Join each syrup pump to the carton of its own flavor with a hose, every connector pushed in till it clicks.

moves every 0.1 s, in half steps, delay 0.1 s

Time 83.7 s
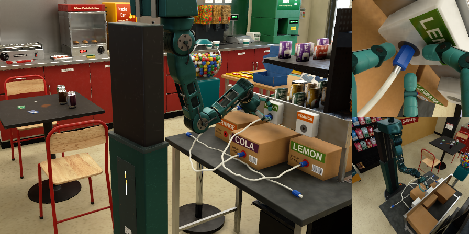C518 R609630668577556530558458430047t500468653i527516651m472516653e523621611

R412460505498484500500i499499501
R395476525496474500500i493496501
R392494542496468500500
R395508555498466500500
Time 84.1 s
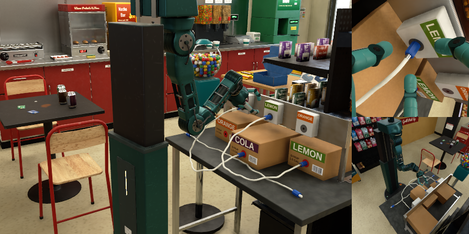C518 R591622669573556539566457438055t500466653i535520652m471517653e516623608

R397520561498466500500
R401524561498466500500
R403528563498464500500
R405532565498464502500
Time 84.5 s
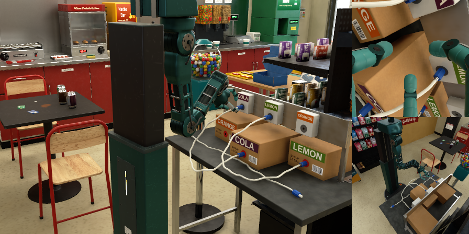C518 R571624680564556553577456454052t500466653i530518652m471517653e509624606

R407536565498464502500
R409538565500464502500
R413544566500464500500
R414550566500462500500
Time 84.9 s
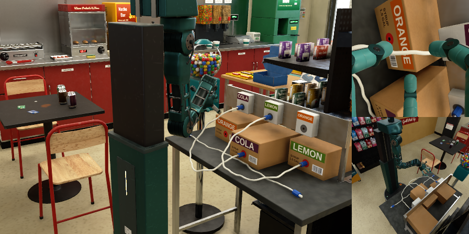C518 R547632697546557568587455479052t500466653i530517652m471517653e506624605

R418558566502462502500
R425566564502462502500
R433578557502462502500
R442588545504462504500
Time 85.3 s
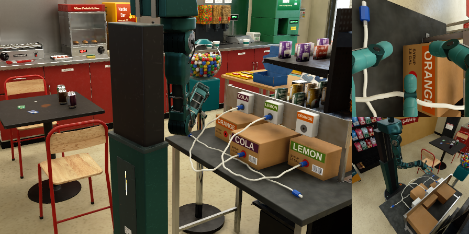C518 R529645711525557578589455503052t500466653i530517652m471517653e506624608

R461588526506466504500
R477582511506472504500
R490562501504482504500
R494542498502488502500
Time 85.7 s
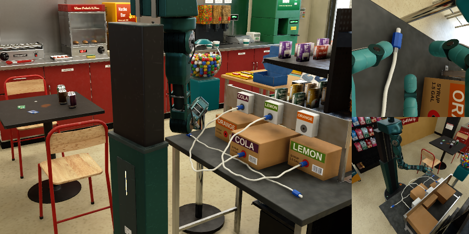C518 R519661718506555583587456522052t500466653i530517652m471517653e508623612

R498522498
hold
R500500500500500500500
hold
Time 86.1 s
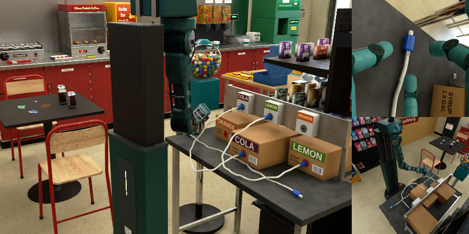C518 R518669718499553585586457528052t500466653i530517652m471517653e508623613

R500500502t500503500i498499500m503498500
R505506516500498500500t500504500i496498500
R512512537t500501500i499499500m501500500
R519516555500496502500t500509497i489494497m511493496
R519522563498494502500t500501500i498499500m501499500
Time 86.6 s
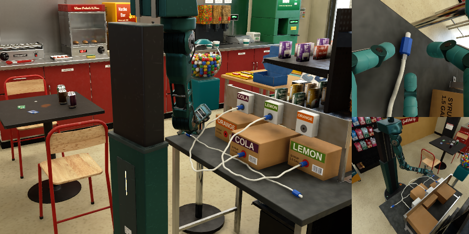C518 R519670722498553585586457529046t500469653i528516652m473516653e510622618

R515524553
R510524537500498500500
R505522518i502501501
R502518508t500499500
